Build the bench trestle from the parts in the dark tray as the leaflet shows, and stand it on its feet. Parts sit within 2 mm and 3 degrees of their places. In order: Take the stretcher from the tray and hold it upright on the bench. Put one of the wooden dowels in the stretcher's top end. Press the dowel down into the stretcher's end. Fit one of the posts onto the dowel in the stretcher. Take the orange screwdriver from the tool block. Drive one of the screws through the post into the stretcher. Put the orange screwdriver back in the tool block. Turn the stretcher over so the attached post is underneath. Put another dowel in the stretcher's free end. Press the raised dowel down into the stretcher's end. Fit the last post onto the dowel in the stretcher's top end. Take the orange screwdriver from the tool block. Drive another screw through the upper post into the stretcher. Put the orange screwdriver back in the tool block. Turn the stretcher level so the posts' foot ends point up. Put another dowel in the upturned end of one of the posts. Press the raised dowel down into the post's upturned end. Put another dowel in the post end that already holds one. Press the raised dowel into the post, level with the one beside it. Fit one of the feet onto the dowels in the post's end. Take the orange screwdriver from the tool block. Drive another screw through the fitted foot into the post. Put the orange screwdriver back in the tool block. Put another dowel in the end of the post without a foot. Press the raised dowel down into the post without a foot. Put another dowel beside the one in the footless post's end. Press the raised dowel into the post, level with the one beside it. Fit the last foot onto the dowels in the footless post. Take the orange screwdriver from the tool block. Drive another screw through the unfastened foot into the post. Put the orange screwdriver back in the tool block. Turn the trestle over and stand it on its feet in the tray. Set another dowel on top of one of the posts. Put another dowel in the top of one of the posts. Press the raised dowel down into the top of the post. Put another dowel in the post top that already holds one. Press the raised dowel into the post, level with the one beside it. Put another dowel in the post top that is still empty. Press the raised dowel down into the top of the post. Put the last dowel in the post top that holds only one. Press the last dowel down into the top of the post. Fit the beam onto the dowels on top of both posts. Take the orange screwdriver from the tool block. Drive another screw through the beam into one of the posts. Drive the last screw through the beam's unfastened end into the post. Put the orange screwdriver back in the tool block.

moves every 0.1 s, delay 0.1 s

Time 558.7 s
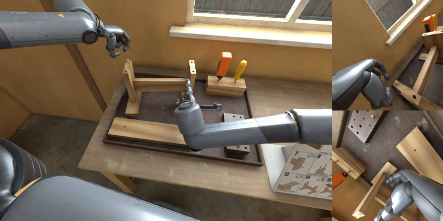C553 R520611361501500600501600500090t517493624i528599625m506600624r483601621e594557289 L453588392503600504455505411009t517472608i526436609m506456575r487460566e390523296

hold
R502501500 L501499499
R502502501
hold
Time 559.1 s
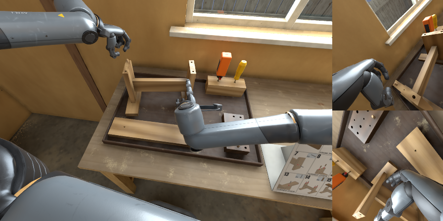C553 R520611361501500600501600500090t517493624i528599625m506600624r483601621e594557289 L453587392503600504455505411009t517472608i526436609m506456575r487460566e390523296

hold
R503498500
R518488499500501501500e515487492
R535478498
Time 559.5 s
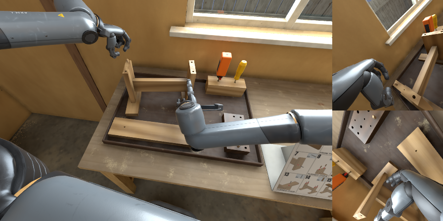C553 R521611361501500600501600500090t517493624i528599625m506600624r483601621e595557289 L453587392503600504455505411009t517472608i526436609m506456575r487460566e390523296

R544473499500502500500
R545472500
R543472502500502500500
R542471503500502500500
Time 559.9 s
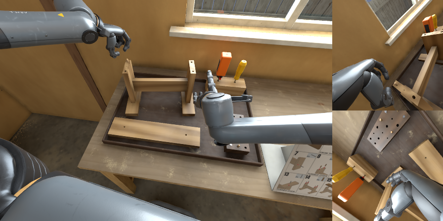C553 R540599361503500600500600500090t517493624i528599625m506600624r483601621e607547279 L453587392503600504455505411009t517472608i526436609m506456575r487460566e389523296

R542470505500502500500
R542471505500502500500
R542471504501503500500
R543472503501503500500
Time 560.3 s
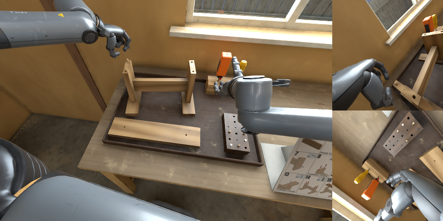C553 R556588363506501600500600499090t517493624i528599625m506600624r483601621e617537266 L453587392503600504455505411009t517472608i526436609m506456575r487460566e390523296

R543473502500503500500
R544474500500503500500e508480468 L500500500
R545475496500503500500
R546477493500503500500
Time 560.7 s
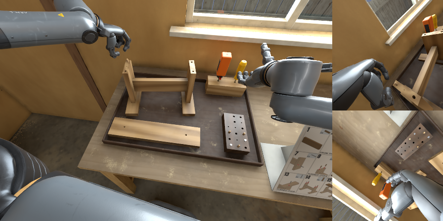C553 R575576364510500599500600500090t517493624i528599625m506600624r483601621e622529252 L453587392503600504455505411009t517472608i526436609m506456575r487460566e390523296

R546480489500503500500
R545482487500503500500
R545484485500504500500
R546485483500504500500
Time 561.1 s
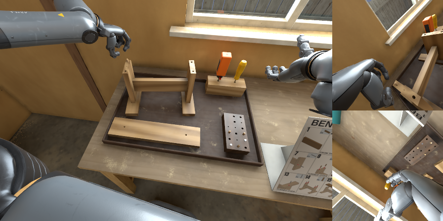C553 R597566359515500599500600500090t517493624i528599625m506600624r483601621e624524236 L453587392503600504455505411009t517472608i526436609m506456575r487460566e390523296

R546486481500503500500
R546486481500503499500
R546486481500504499500
R545487481500504500500
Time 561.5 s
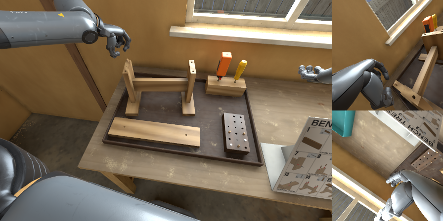C553 R618560351520500598500600499090t517493624i528599625m506600624r483601621e623522221 L453587392503600504455505411009t517472608i526436609m506456575r487460566e390523296

R545487481500504500500
R544487482501503500500
R535490486500502500500
R525493490500502500500
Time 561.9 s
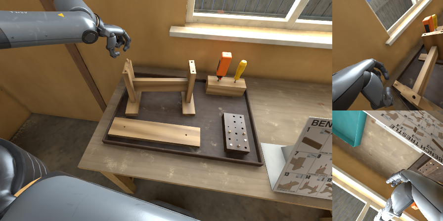C553 R635555344524500597500600500090t517493624i528599625m506600624r483601621e621522210 L453587392503600504455505411009t517472608i526436609m506456575r487460566e390523296

R513496495
hold
hold
hold
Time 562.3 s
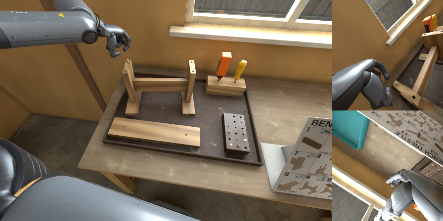C553 R642554341525500597500600500090t517493624i528599625m506600624r483601621e620522207 L453587392503600504455505411009t517472608i526436609m506456575r487460566e390523296

hold
hold
R499500500
hold
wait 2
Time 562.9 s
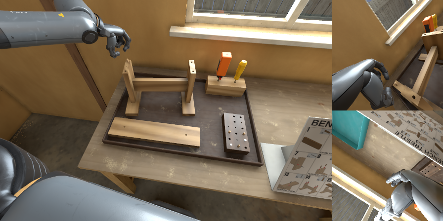C553 R641554341526500597500600500090t517493624i528599625m506600624r483601621e620522207 L453587392503600504455505411009t517472608i526436609m506456575r487460566e390523296

L514500492500502500500t500501500i500501500
L530499484500503500500t501498498i500505498m500500499r500500499
L543498478500504500500t501500500i500501500m500499500r500500501e506496508
R501500500 L549498474499505500500t501497499i500503499m500500499r500501500
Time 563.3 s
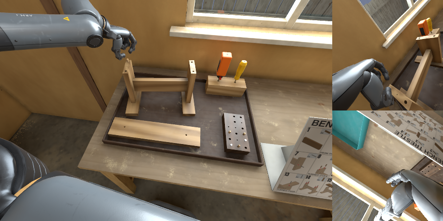C553 R641554341526500597500600500090t517493624i528599625m506600624r483601621e620522207 L461587388503600504453505412007t517471607i525438608m506456574r487460566e390523297

L552500472499506501500t500500501i500498501m500500501r500500501
L552503472499506501500
L552505473500506500500
L551508473500505500500e519500522
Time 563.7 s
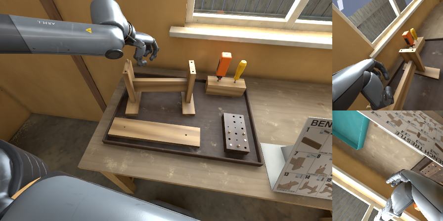C553 R642554341526500597500600500090t517493624i528599625m506600624r483601621e620522208 L483587376502600503445504417007t518470608i525437609m506456575r487460567e394522303

L551511473499505500500
L551514473499506500500
L549518474500506500500
L548521475500506500500
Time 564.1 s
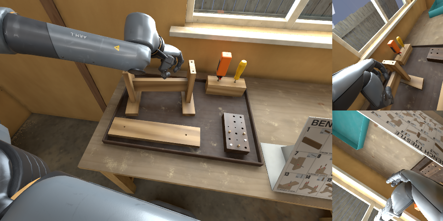C553 R641554341526500597500600500090t517493624i528599625m506600624r483601621e620522208 L505592365502600502438503421008t518471608i525437609m506456575r487460567e404523314

L547524475499505500500e534511526
L547525475499505500500
L545527476500506500500
L544530477500506500500
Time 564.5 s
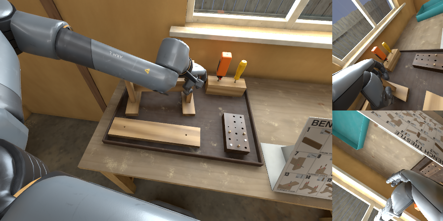C553 R642554341526500597500600500090t517493624i528599625m506600624r483601621e620522207 L526603354501600501432502426008t518471608i525437609m506456575r487460567e419529325

L543532477500505500500e542524516
L542533478500505500500e543525512
L541535478500506500500e542526509
L540535479500506499500e542528505
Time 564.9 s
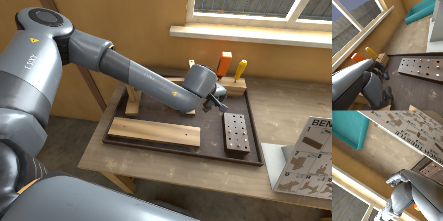C553 R641553341526500597500600500090t517493624i528599625m506600624r483601621e620522207 L545617344500600501426501432008t518471608i525437609m506456575r487460567e438538332

L540535479500505499500e542527501
L538535479500505500500
L530526484500504500500
L519517490500503500500
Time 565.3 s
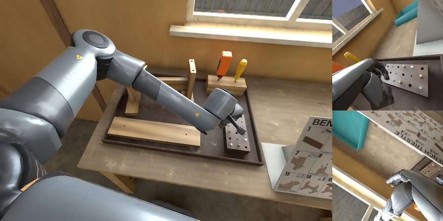C553 R641553341526500597500600500090t517493624i528599625m506600624r483601621e620522207 L560629336500600500422500438008t518471608i525437609m506456575r487460567e456549333

L509510496
L503504499
L500501500
L500500500
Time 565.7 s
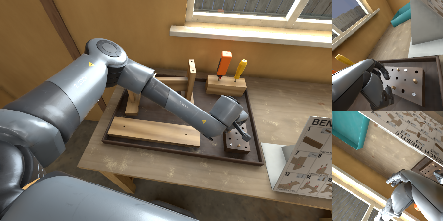C553 R642553341526500597500600500090t517493624i528599625m506600624r483601621e620522207 L565635333500600500420500440008t518471608i525437609m506456575r487460567e462554332

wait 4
L499500500
hold
L499500500
hold
hold
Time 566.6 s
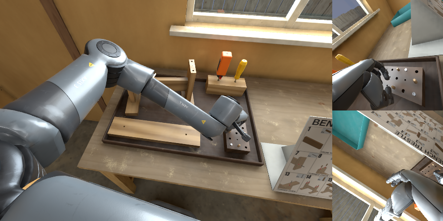C553 R642553341526500597500600500090t517493624i528599625m506600624r483601621e620522207 L565635333500600500420500440008t518471608i525437609m506456575r487460567e462554332

L499504500
L499509500500501500500
L499510500
L500509500
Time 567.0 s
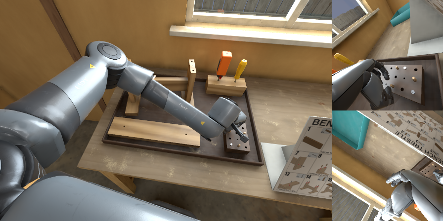C553 R642553341526500597500600500090t517493624i528599625m506600624r483601621e620522207 L565637333500600500420500440008t518471608i525437609m506456575r487460567e461555332

L500509500
L500510500
L500508501
L500506500
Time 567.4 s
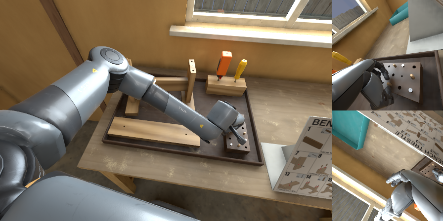C553 R642553341526500597500600500090t517493624i528599625m506600624r483601621e620522207 L565641333500600500420500440008t518471608i525437609m506456575r487460567e462558331

hold
L499501500
Lt500497500i500503500
Lt500495500i500505500
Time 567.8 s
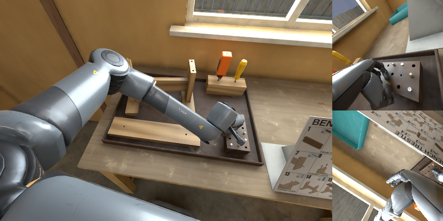C553 R642553341526500597500600500090t517493624i528599625m506600624r483601621e620522208 L565642333500600500420500440007t518470608i525437609m506456575r487460567e462560331

Li500505500
Li500505500
Lt500498500i500505500
Lt500498500i500505500
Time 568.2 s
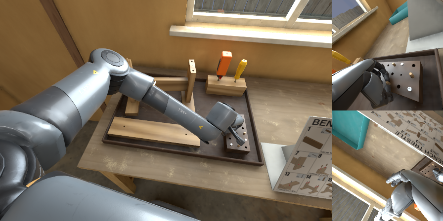C553 R642553341526500597500600500090t517493624i528599625m506600624r483601621e620522207 L565642333500600500420500440000t518466608i525443609m506456575r487460567e462560331

Lt499497500i500501500
Lt500500499i500502499m500500499r500500499
Lt501498498i500504497m500500497r500500497
L500501500t501496497i499506496
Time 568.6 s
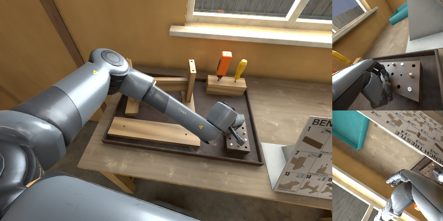C553 R642553341526500597500600500090t517493624i528599625m506600624r483601621e620522207 L565642333500600500420500440000t517465608i525445609m506456575r487460567e462560331

Lm500500497r500500497
Lt501494498i500506497m500500497r500500497
Lm500500497r500500497
Lm500500497r500500497
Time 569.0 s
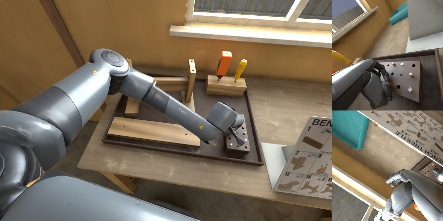C553 R641553341526500597500600500090t517493624i528599625m506600624r483601621e620522207 L565643333500600500420500440000t517464607i525446608m506456571r487460563e462560331

Lt501495498m500500497r500500497
hold
L500497499m500500497r500499497
L500494499
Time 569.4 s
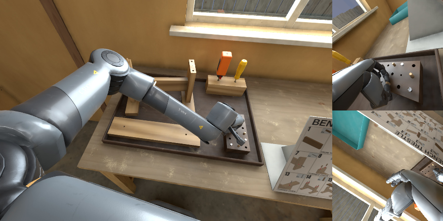C553 R642553341526500597500600500090t517493624i528599625m506600624r483601621e620522207 L565643333500600500420500440000t517464607i525446609m506456567r487460559e462560331

L500491500m500500497
L499488500m500499498r500499499
L499484500e498486503
L500482500
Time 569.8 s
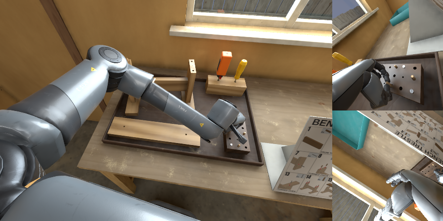C553 R641553341526500597500600500090t517493624i528599625m506600624r483601621e620522207 L565638333500600500420500440000t517464607i525446609m506455564r487458557e461558331

L500481500
L498480501
L487480505
L474479511
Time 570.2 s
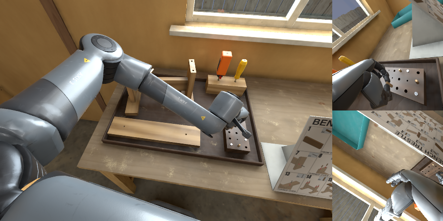C553 R641552341526500597500600500090t517493624i528599625m506600624r483601621e620522207 L564630334500600500420500440000t517464607i525446609m506455564r487458557e460551332

L462476517e461477503
L455473520500500499500e453474499
L452472521e450472495
L452472521500500500500e451473490
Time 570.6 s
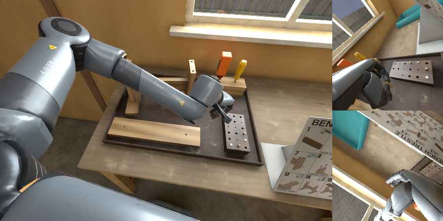C553 R642553341526500597500600500090t517493624i528599625m506600624r483601621e620522207 L547620341502600501420502440000t517464607i525446609m506455564r487458557e444543333

L452471521500500500500e451472485
L452470521e454473481
L452470521501500500500e456474477
L452471521e458475473
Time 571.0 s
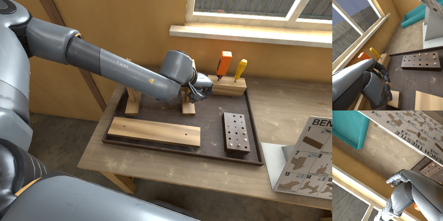C553 R642553341526500597500600500090t517493624i528599625m506600624r483601621e620522207 L527607350502600501420503440000t517464607i525446609m506455564r487458557e423532327

L452472521500500500500e462478470
L451471522e465481468
L450473523500500500500e468484467
L449478522
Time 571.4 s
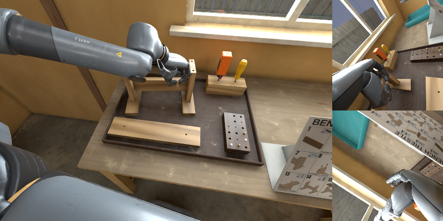C553 R642553341526500597500600500090t517493624i528599625m506600624r483601621e620522207 L506594359503600502420504440000t517464607i525446609m506455564r487458557e405522314

L448484523500500500500
L447490524
L445497525501500500500
L445503525
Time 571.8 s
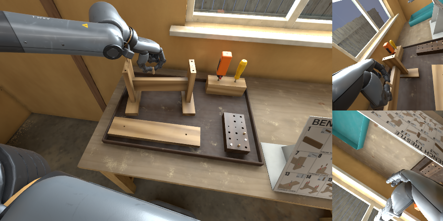C553 R642553341526500597500600500090t517493624i528599625m506600624r483601621e620522208 L483588369504600503420505440000t517464607i525446609m506455564r487458557e394520301

L446507524500500500500
L449509523500500500500
L461508518
L474506512
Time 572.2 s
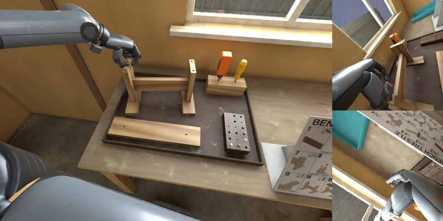C553 R642553341526500597500600500090t517493624i528599625m506600624r483601621e620522207 L463591378505600503420506440000t517464607i525446609m506455564r487458557e389521294

L486503506501500500500
L494501502
L498500501
Lt503496498r500499500
